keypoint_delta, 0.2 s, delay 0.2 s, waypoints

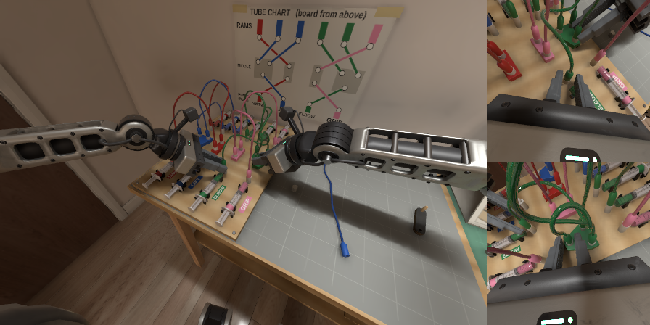R 45 329 369, -56 65 52, 68 1 73, 21. L -63 331 346, 73 65 23, 30 0 -95, 22. Base. Head 13 43. Camera 378, 0 68 73, 100 0 0

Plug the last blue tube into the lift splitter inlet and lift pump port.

R509487493496500495502501502 L490488498499500498499501498 B500500500
